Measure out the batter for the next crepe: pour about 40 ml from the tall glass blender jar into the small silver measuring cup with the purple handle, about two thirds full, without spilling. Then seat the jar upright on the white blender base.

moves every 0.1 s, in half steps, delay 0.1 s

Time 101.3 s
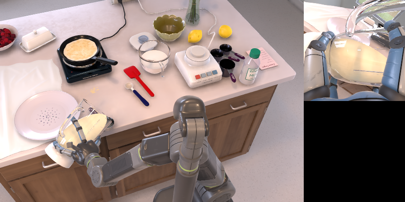C550 R422761422442527577581529551150t500427649i595494640m491595640r426500647e522679363

hold
R502494499
hold
hold
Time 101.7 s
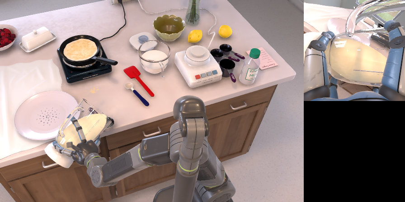C550 R422761422442527577581529551150t500427649i595494640m491595640r426500647e522679363

R502492499
hold
hold
hold
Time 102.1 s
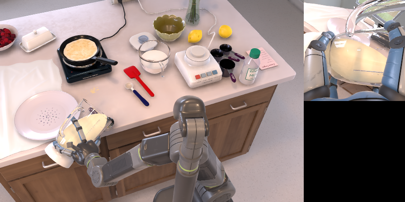C550 R422761422442527577581529551150t500427649i595494640m491595640r426500647e522679363

R502490499
R502488499501500502500
hold
hold
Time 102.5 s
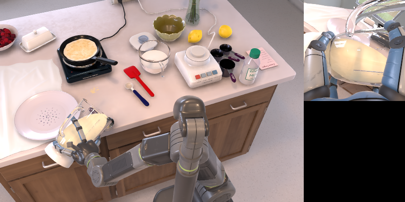C550 R422760422442527577581530551150t500427649i595494640m491595640r426500647e522679363

hold
hold
hold
hold
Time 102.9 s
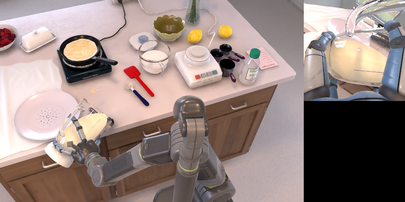C550 R422760422442527577581530551150t500427649i595494640m491595640r426500647e522679363

hold
hold
hold
hold
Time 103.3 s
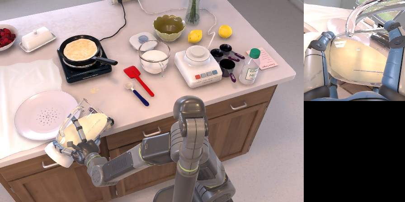C550 R422760422442527577581530551150t500427649i595494640m491595640r426500647e522679363

hold
hold
hold
hold
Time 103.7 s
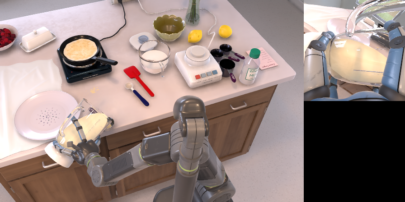C550 R422760422442527577581530551150t500427649i595494640m491595640r426500647e522679363

hold
R502492499500500500500
R502490499
hold
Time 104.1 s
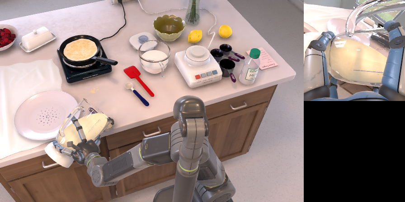C550 R422760422442527577581530550150t500427649i595494640m491595640r426500647e522679363

R502490499501500502500
hold
hold
hold
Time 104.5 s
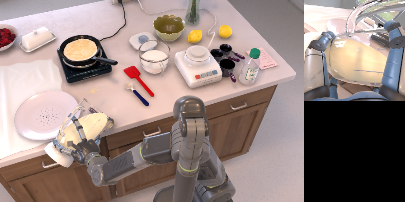C550 R422760422442527577581531550150t500427649i595494640m491595640r426500647e523679363

hold
hold
hold
hold
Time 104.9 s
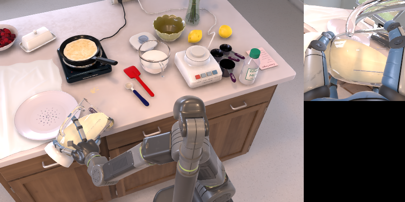C550 R422760422442527577581531550150t500427649i595494640m491595640r426500647e523679363

hold
hold
hold
hold
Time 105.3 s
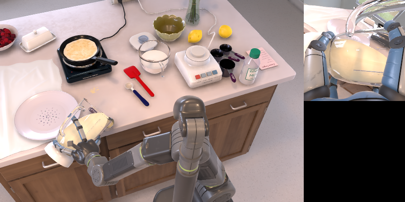C550 R422760422442527577581531550150t500427649i595494640m491595640r426500647e523679363

hold
hold
hold
hold
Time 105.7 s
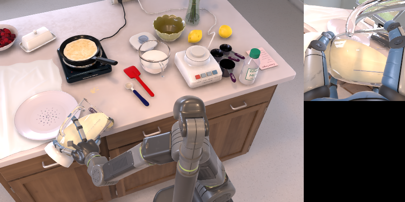C550 R422760422442527577581531550150t500427649i595494640m491595640r426500647e523679363

hold
hold
hold
hold
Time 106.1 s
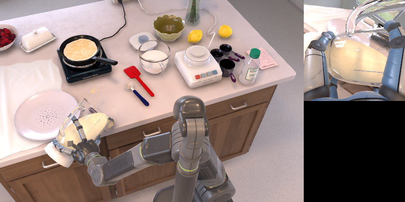C550 R422760422442527577581531550150t500427649i595494640m491595640r426500647e523679363

hold
hold
hold
hold
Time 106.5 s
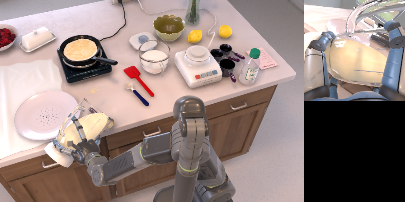C550 R422760422442527577581531550150t500427649i595494640m491595640r426500647e523679363

hold
hold
hold
hold
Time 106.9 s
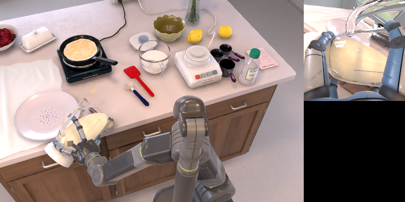C550 R422760422442527577581531550150t500427649i595494640m491595640r426500647e523679363

hold
hold
hold
hold
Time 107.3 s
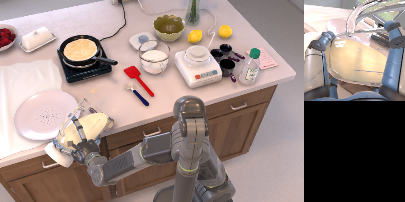C550 R422760422442527577581531550150t500427649i595494640m491595640r426500647e523679363

hold
hold
hold
hold
